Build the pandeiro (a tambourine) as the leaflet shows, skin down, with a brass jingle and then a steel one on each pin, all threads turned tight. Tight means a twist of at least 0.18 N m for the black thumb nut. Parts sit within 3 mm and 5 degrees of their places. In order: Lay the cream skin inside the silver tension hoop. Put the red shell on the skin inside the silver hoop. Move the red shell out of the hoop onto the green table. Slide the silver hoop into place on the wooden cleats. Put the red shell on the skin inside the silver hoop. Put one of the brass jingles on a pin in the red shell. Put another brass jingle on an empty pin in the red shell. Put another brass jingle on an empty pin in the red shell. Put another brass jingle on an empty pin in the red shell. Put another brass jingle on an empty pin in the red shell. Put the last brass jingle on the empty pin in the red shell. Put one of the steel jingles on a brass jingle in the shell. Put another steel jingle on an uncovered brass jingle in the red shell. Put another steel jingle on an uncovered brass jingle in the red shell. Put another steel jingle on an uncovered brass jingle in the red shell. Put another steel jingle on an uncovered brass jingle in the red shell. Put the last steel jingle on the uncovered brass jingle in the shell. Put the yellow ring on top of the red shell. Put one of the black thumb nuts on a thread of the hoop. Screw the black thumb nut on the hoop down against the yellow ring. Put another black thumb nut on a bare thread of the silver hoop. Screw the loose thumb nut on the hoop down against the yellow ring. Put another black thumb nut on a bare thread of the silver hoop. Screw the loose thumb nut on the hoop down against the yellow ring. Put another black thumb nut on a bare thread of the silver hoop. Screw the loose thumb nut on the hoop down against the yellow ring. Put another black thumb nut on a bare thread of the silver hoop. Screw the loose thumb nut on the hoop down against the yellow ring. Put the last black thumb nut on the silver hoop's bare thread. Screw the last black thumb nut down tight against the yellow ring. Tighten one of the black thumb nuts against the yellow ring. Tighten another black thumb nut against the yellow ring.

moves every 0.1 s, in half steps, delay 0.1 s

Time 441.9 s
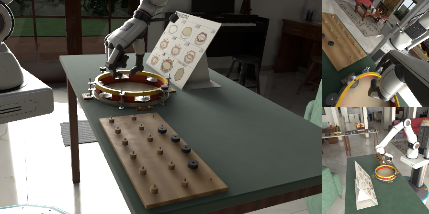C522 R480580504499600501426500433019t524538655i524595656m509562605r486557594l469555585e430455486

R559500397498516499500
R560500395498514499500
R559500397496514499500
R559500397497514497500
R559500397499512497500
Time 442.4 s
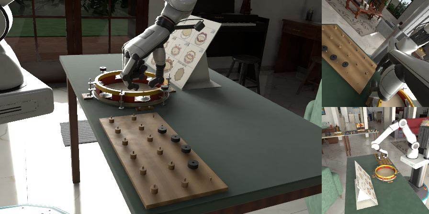C522 R496581476499600501417500445019t524538655i524595656m509562605r486557594l469555585e439458476

R556506400498510499500
R550524415496508499500
R540544433497506497500
R524556457
R511554478
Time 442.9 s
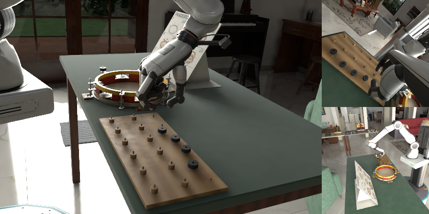C522 R508589455499600501413499451019t524538655i524595656m509562605r486557594l469555585e450466468

R504546493
R500534500
R499516502
hold
R498498499
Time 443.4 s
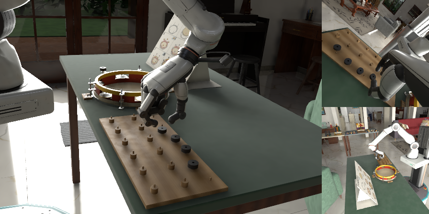C522 R509597454500600500413500450019t524538655i524595656m509562605r486557594l469555585e454469468

R498498499500500500500
hold
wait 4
R496498501
hold
hold
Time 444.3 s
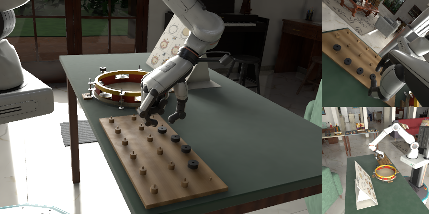C522 R508597454499600500413500450019t524538655i524595656m509562605r486557594l469555585e454469468

hold
R498506499
R498516499
R496522499
R496524499
R496520499
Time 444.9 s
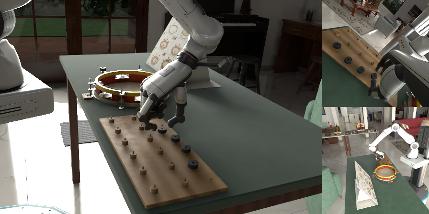C522 R508602454499600500413499450019t524538655i524595656m509562605r486557594l469555585e456471468

R498514499
hold
hold
Rt500502500i500498501
Rt500505500i500496500
Ri501495500
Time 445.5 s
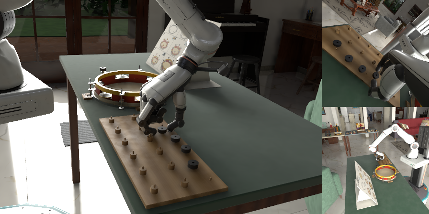C522 R508603454499600500413499450017t524539655i524594656m509562605r486557594l469555585e456472468

Ri501495500
Ri500495500
Rt500501500i500496500
Rt500502500i500495500
Rt500499500i500499500
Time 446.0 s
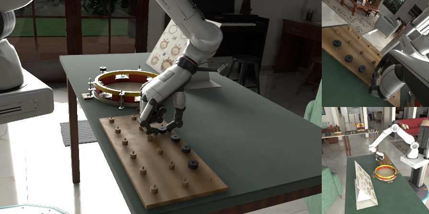C522 R508603454499600500413499450010t524543655i525588656m509562605r486557594l469555585e456472468

Rt501502499i501497499m500500499r500500498l501500499
Rt501506497i501495497m500500495r500500496l501501496
R498496499t501508496i501493496r500500496
R498480499m500500495r500500496l501501496
R498460499t501508498i501492498m500500495r500500496l501501496
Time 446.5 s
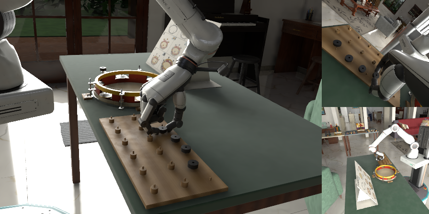C522 R508603454499600500413499450008t524545653i525586655m509562601r486557590l470556581e456471468

R497434503500498500500r500500496
R496418511498492499500m500500496r500501496l500501497
R491414543498470499500t501508497m500500496r499501496l500501497
R483426576499450502500
R478452598499436502500i501492496m500500496r499501496l500501497
